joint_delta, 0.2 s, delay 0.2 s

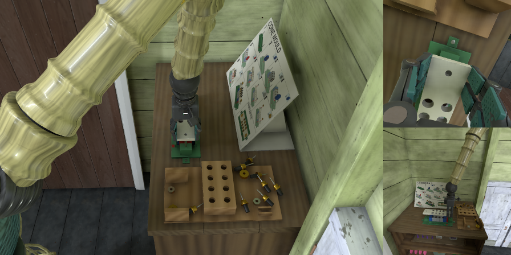R joints 132 28 0 119 -62 -20 18, 606 -371 924, 2 0 -100, -37 93 0, 58. Torso joints 766. Base. Camera -162 -662 1852, 63 22 -74, 33 -94 0

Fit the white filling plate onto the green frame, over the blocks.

R496507503497502499494488 B500500500
